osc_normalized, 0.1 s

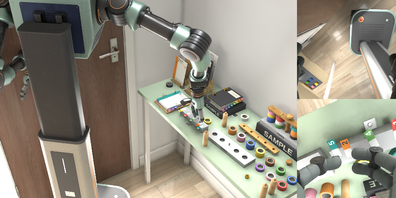R 184 -565 72, 7 -7 -100, 92 39 3, 13, tips 0 -16 130, 12 15 130, -12 15 130. L 139 242 139, -1 1 -100, -2 -100 -1, 126, tips 0 75 145, 12 -74 147, -12 -74 147. Base. Camera -1242 -590 1206, 80 15 -58, 17 -98 -2

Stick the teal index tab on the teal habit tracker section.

[-0.032, -0.014, -0.031, -0.006, 0.000, -0.017, 0.79, 0.000, 0.000, 0.000, 0.000, 0.000, 0.000, 0.000, 0.000, 0.000, 0.000, 0.000, 0.000, 0.000, 0.000, 0.000, -1.00, 0.000, 0.000, 0.000, 0.000, 0.000, 0.000, 0.000, 0.000, 0.000, 0.000, 0.000, 0.000]
